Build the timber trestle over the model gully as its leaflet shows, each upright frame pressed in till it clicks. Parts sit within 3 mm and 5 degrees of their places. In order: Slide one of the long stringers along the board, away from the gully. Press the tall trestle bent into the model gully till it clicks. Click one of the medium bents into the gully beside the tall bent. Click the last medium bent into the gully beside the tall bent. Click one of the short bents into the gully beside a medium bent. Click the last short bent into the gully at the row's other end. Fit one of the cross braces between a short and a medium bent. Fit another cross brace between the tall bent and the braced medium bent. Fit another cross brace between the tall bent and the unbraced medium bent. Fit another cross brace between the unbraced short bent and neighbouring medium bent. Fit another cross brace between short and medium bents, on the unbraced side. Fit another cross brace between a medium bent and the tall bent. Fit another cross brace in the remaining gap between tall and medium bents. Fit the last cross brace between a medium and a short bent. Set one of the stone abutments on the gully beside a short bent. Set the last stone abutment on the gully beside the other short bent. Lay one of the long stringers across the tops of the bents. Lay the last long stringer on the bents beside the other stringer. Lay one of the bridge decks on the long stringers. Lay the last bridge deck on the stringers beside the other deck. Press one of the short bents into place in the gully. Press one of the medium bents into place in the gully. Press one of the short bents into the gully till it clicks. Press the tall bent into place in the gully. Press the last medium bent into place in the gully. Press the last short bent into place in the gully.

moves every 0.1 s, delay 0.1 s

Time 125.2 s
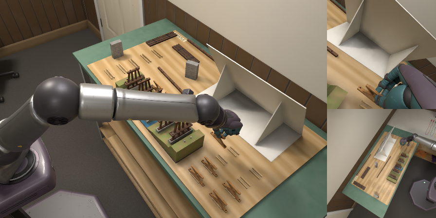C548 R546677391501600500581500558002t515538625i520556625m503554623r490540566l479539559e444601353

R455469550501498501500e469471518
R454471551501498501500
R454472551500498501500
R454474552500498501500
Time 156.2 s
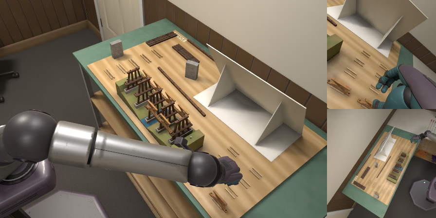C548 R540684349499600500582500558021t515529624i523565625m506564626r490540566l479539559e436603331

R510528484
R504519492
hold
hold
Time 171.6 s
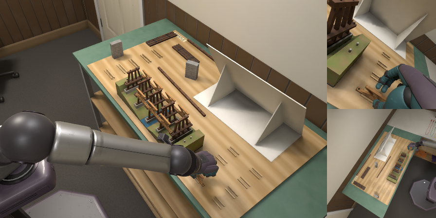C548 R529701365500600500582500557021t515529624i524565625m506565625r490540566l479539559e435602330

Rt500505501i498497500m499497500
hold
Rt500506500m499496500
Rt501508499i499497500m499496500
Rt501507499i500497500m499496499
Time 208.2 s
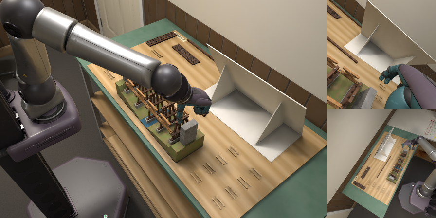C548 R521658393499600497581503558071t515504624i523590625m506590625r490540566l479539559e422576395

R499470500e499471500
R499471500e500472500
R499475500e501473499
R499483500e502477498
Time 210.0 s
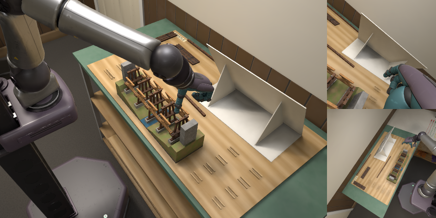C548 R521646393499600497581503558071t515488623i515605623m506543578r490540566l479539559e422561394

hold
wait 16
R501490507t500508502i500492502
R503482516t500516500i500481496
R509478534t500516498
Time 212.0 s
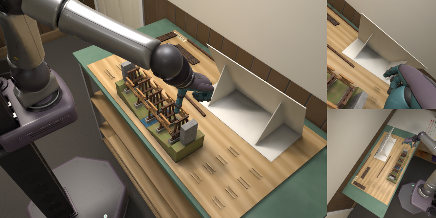C548 R521645394499600497581503558069t515490623i515603624m506543575r490540566l479539559e422561394

R513479550500500499500t500511494i500485486
R517483561501500498500t500511488i501488487
R518486567t501510486i502490491
R518488569501501498500t501512489i501491497
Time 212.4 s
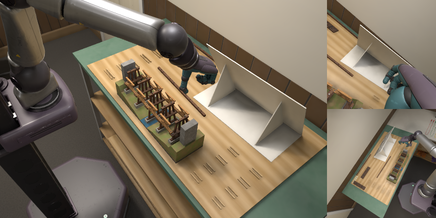C548 R526639407499600498581502558037t515509618i515578611m506543575r490540566l479539559e422559400

R519489569t501511494i501494499
R519490570501501498500t501509498i501494499
R519493569t501507499
R519497569502500498500t499498499m500500499
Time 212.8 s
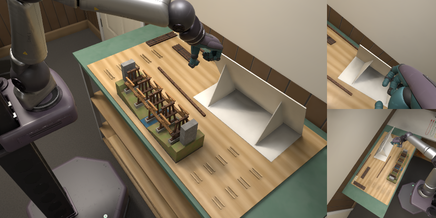C548 R532635430501600498582500557018t517523607i517569608m506543575r490540566l479539559e426560406

R519502569t500498500i500497500
R518507569502500498500t500501500
R518511569
R518515568t501504500m500500501
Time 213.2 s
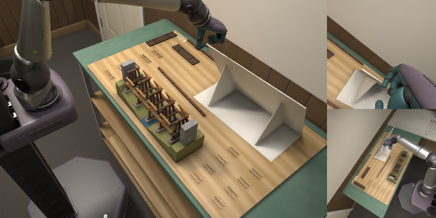C548 R538635449502600500582499557016t517523606i517566608m506543574r490540566l479539559e434562413

R518519567501501498500t500501499i500497499m500501500
R518524565t501504499i501495498m500500498r500501498l500500498
R517528564t500501500i500499500m500501500r500500501l501500500
R517531562501500498500t500504499i500498499m500500499r500500499l500500499
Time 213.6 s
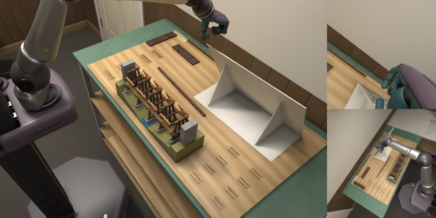C548 R545640471503600501582497557011t517527606i518564607m506543574r490540566l479539559e444568423

R516534561t500500501i499503501m500500502r500500501l500500501
R516536560502500498500
R516539558
R516540558
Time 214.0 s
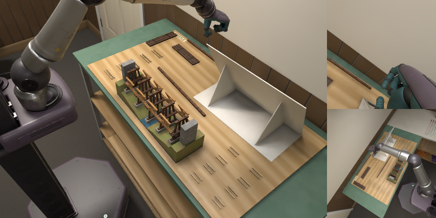C548 R552652494504600502582496557009t517530606i518565607m506543574r490540566l479539559e453578436

R515541557501501499500
R515542556501501498500
R514543554
R513546548
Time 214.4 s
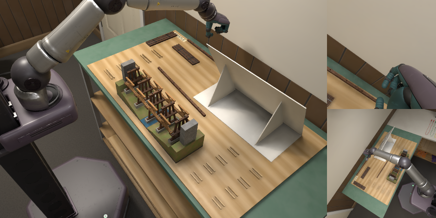C548 R558666513505600503583494556010t517529606i517565608m506543574r490540566l478539559e461592449

R511548541501500498500
R508547531
R505544522
R503542515
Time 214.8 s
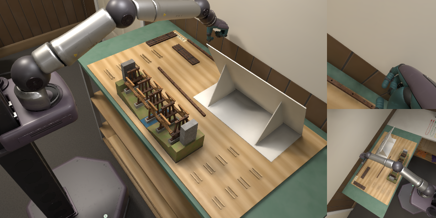C548 R562681528506600503583493556010t517529606i517565608m506543574r490540566l478539559e465611460

R502542509501500499500
R501542505
R501541502
R500537500
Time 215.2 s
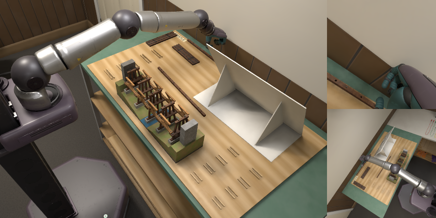C548 R563695532507600504583492556010t517529606i517565608m506543574r490540566l478539559e467623464

R499530499501501499500
R499519499
R499509499
hold
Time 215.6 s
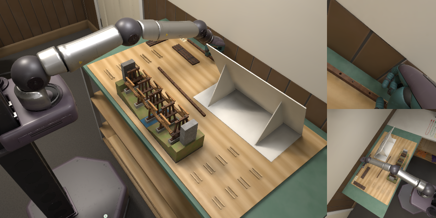C548 R563706532508600504583491555010t517529606i517565608m506543574r490540566l478539559e468630465

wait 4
R499499498
hold
R499498497
hold
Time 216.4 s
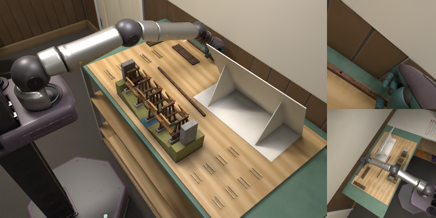C548 R563707532508600505583491555010t517529606i517565608m506543574r490540566l478539559e468631465

hold
hold
R499507499
R499514500
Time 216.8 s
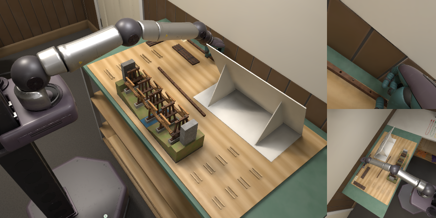C548 R563707532508600505583491555010t517529606i517565608m506543574r490540566l478539559e468630465

R498519500
R499518500
R499513499
hold
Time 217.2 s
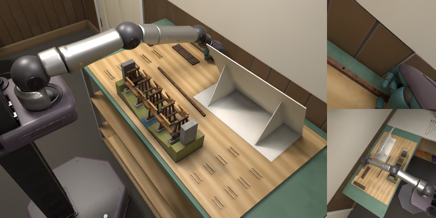C548 R563712532508600504583491555010t517529606i517565608m506543574r490540566l478539559e468635465

hold
hold
Rt500505500i501495500
hold
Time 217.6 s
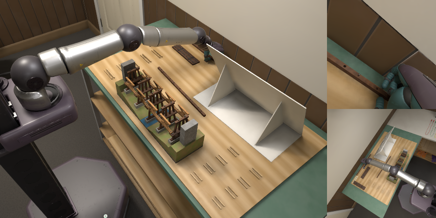C548 R563713532508600505583491555010t517529606i517565608m506543574r490540566l478539559e468636465

Ri500495500
Ri500495500
Ri500495500
Rt500501501i501495500
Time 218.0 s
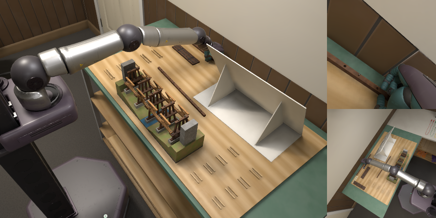C548 R563713532508600505583491555001t517534606i518559608m506543574r490540566l478539559e468637465

Rt500499501i500499500
Rt500501499i500498498m500500499
Rt501504497i501495496m500500497r500500497l500500497
Rt501506497i501493496l501500497
Rm500500497r500500497
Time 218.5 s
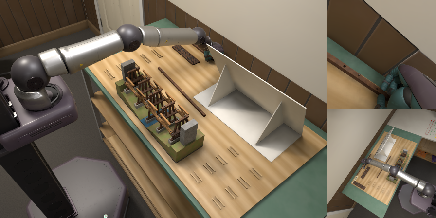C548 R563713532508600505583491555000t517535605i519557607m506543573r490540565l478539559e468637465

Rt501507498i502493497m500500497r500500497l501501498
Rm500500497l501501498
R499497499m500500497r500500497l500500498
R499491499i500493496m500500497r500500497l500500498
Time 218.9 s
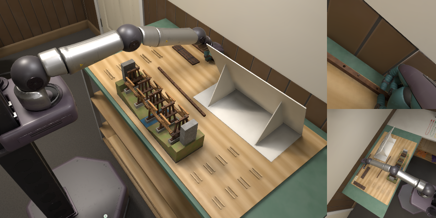C548 R563713532508600505583491555000t518535605i520556608m506543569r490540561l479540555e468637465

R499485499
R499480499m500500497r499501498l500501498
R499480498
R499481499
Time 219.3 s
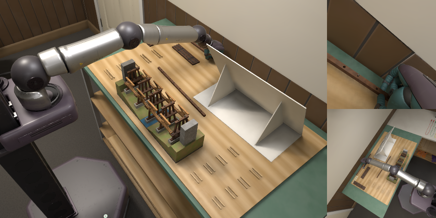C548 R563710532508600505583491555000t518535606i519556608m506543566r490541558l479540553e468633465

R499485499m500501498r500501499l500501499
R499490499
hold
Rm500501500r500501499
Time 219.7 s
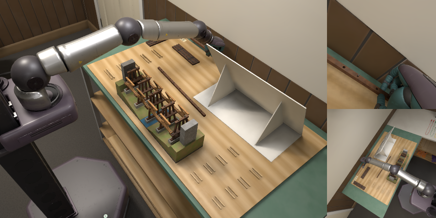C548 R563705532508600505583491555000t518536606i519556608m506544563r490542557l478541552e467629465

hold
hold
R499489499
R499478499
R499461499
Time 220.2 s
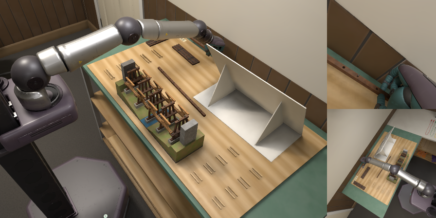C548 R563704532508600505583491555000t518536606i519556608m506545563r490542556l478542551e467629465

R499447498
R499437498
R498431497
R495430493
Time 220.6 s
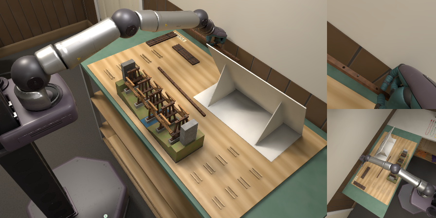C548 R563690532508600505583491555000t518536606i519556608m506545563r490542556l478542551e466620464

R491431487
R485435478501499500500
R479440468
R474448459
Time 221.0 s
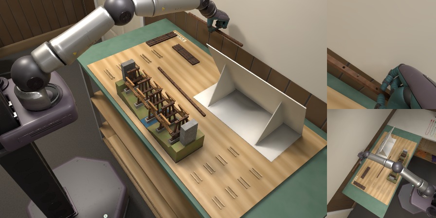C548 R561668529508600505583491555000t518535606i519556608m506545563r490542556l478542551e463605460

R469457452501500500500
R466464448501500500500
R464468446
R463471444
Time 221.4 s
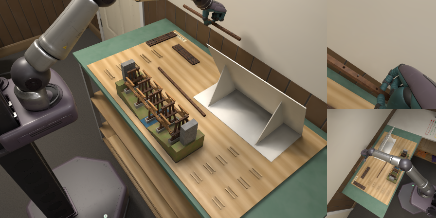C548 R552653515509599506583489555000t518535606i519556608m506545563r490542556l478542551e454583448

R463475443500499500500
R462481441501499500500
R462486441
R461493440
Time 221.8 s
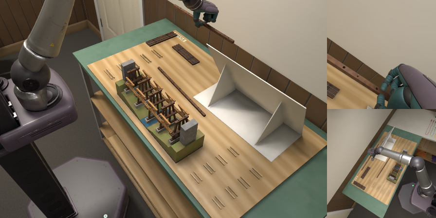C548 R540644497509599507582488556000t518535606i519556608m506545563r490542556l478542551e441568434

R461499440501500500500
R461506440t501507496i501493497
R462512441
R462519442501499500500
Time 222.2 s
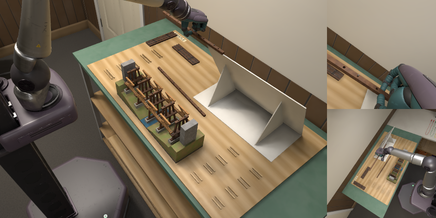C548 R528643478510599509582487556000t518535606i519556608m506545563r490542556l478542551e429560421

R463525444e476495460
R464529445
R465531446
R466533446501500500500
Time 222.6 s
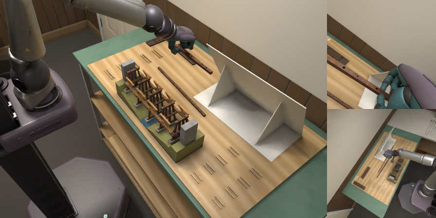C548 R517649462510599509582486556000t518535606i518556608m506545563r490542556l478542551e420557408

R466534446
R467534448501500499500
R469533452
R476531463
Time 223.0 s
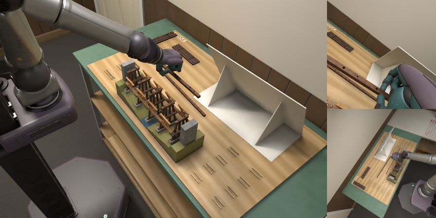C548 R505662443510599510582486556000t518535606i518556608m506545563r490542556l478542551e416560392

R483527476
R491518488
R496510495
hold
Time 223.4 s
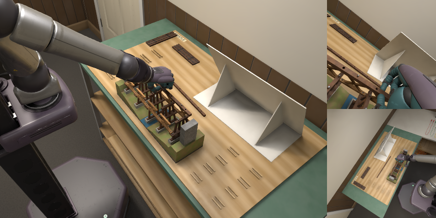C548 R498671433511599511581485556000t518535606i518556608m506545563r490542556l478542551e414566378

R499501499500500500500
hold
hold
hold
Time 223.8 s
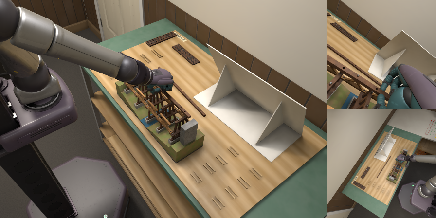C548 R498672433511599511581485556000t518535606i518556608m506545563r490542556l478542551e415566377

hold
hold
R500500501
hold
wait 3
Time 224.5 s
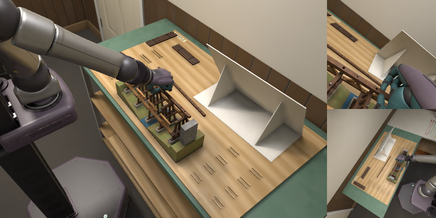C548 R498672433511599511581485556000t518535606i518556608m506545563r490542556l478542551e415566377

R500502500499499505500
R500504500497499510500
R500504500497499510500
R500504500
R499504499
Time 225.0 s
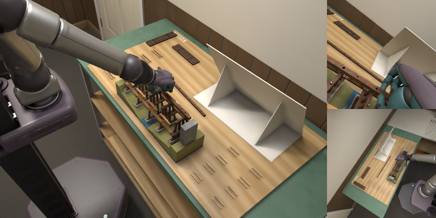C548 R498673433503600509582492557000t518535606i518556608m506545563r490542556l478542551e418563384

R499505499
R499505500
R499506500
hold
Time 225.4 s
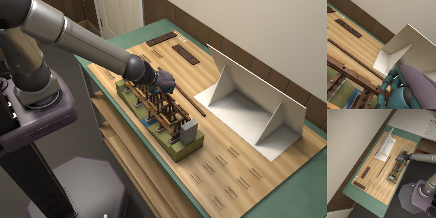C548 R498675433501600508582494557000t518535606i518556608m506545563r490542556l478542551e419563385

hold
hold
Rt500506497i501495498
Rt500502499i500498499
Rt500499500i500501500
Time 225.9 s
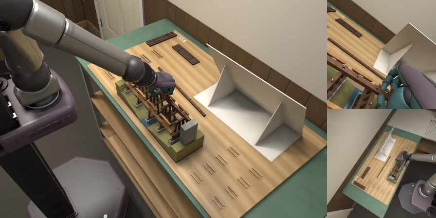C548 R498676433501600508582494557000t518535606i518556608m506545563r490542556l478542551e420564384

Rt500496501i500503500
Ri499503500
Rt500497500
Rt500501500i500503500m500499504r500500503l500498502
Rt500501500m500500506r500499504l501498503
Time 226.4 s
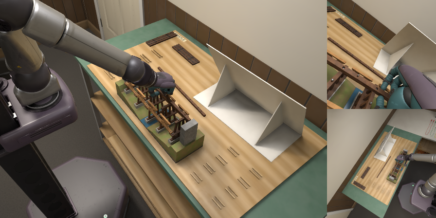C548 R498676433501600508582494557006t518531606i518560608m506545563r490542556l478542551e420564384

R500498500m500500506r500497504l501498504
R500489500m500500506r500499505l500499505
R499479500m500499505r500499505
R499472500r500500504l500500503
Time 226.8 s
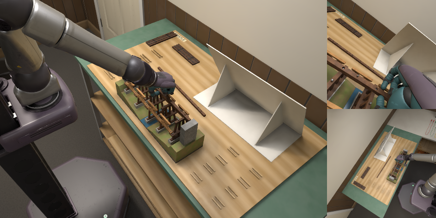C548 R498675433501600508582494557006t518532606i518562608m506545570r490540562l479539556e419564385

R499472501
R499480500m500500501r500500501l501500501
Rr500500501
R499496500500500500500
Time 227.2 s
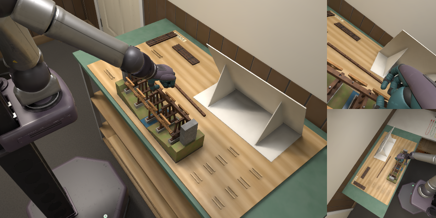C548 R498667433501600508582494557005t518532606i518562608m506544573r490540565l479539559e413560390

hold
hold
hold
B500504500
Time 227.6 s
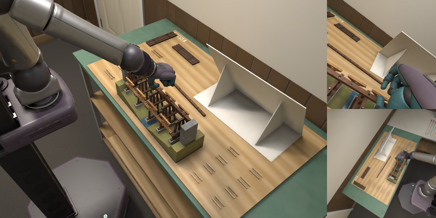C548 R498666433501600508582494557005t518532606i518562608m506544574r490540566l479539559e412559391

B499516500
B499532500
B499545500
B499552500
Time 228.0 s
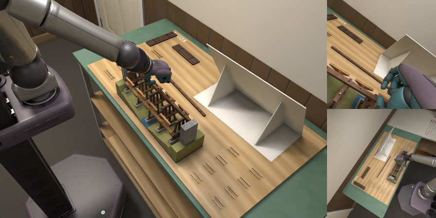C548 R493666440501600508582494557005t518532607i518562608m506544574r490540566l479539559e408559397

B499550499
B500542499
B500528500
B500512500
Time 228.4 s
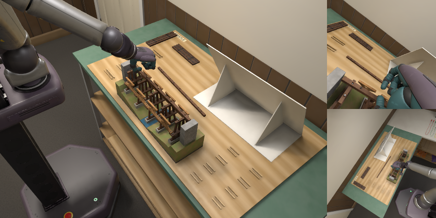C548 R480666457502600508582494557005t518532606i518562608m506544574r490540566l479539559e396559414

hold
hold
hold
hold
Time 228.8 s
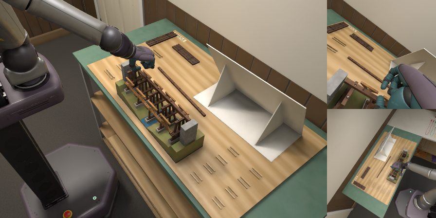C548 R480666457501600508582494557005t518532606i518562608m506544574r490540566l479539559e394559416

hold
hold
hold
R506502504t500497500i499503499
R515505509499501500500
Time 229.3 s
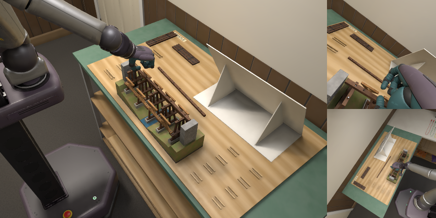C548 R480666457501600508582494557005t518532606i518562608m506544574r490540566l479539559e394559416

R528512517498501500500t500497500
R539520523497502501500
R546529528497502501500
R549536529497502500500
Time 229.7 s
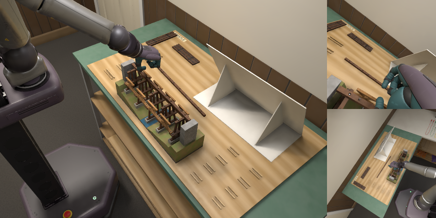C548 R487669462501600507583496556010t518529606i518565608m506544574r490540566l479539559e403561418

R547542528497502500500
R544546527497502500500
R541550525497502500500
R537552523497502499500
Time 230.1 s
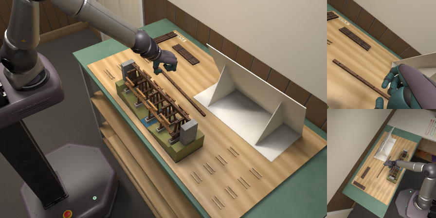C548 R503682470499600504584499554010t518529606i517565608m506544574r490540566l479539559e424569426

R530550518
R523545514498501499500
R515538509
R509532505
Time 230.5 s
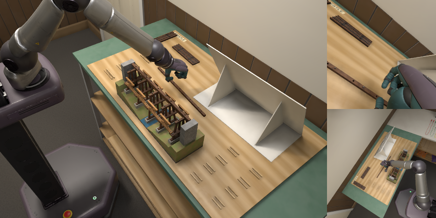C548 R514698477499600501585500553010t518529606i517565608m506544574r490540566l479539559e439581433

R504521502
hold
hold
hold
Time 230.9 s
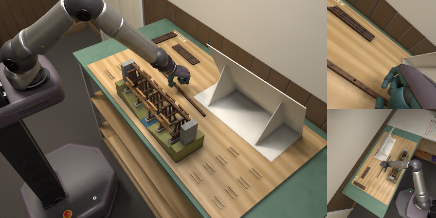C548 R517707478500600500585500553010t518529606i517565608m506544574r490540566l479539559e445588434

hold
R499506500
R499511500
R499516500
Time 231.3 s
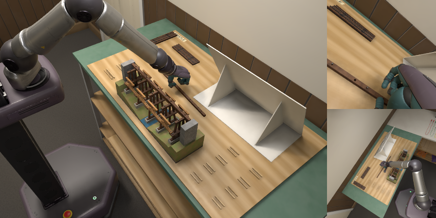C548 R517708478500600500585500553010t518529606i517565608m506544574r490540566l479539559e445588434

R499515500
R499511500
hold
hold
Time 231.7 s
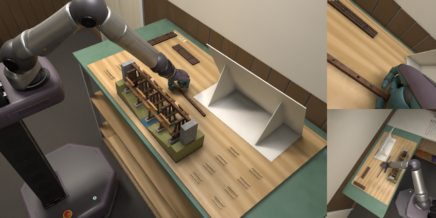C548 R517712478500600500585500553010t518529606i517565608m506544574r490540566l479539559e447592433

R499500499
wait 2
Rt500505500i501495500
hold
Ri501495500
